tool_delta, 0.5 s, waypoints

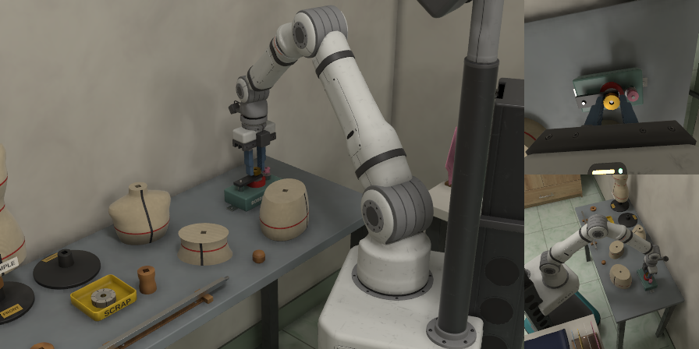R -37 898 1811, 0 100 -1, 74 1 67, 29. Base. Camera 984, -1 45 89, 100 2 0

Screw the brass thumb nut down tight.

R499500499500500499515 B500500500
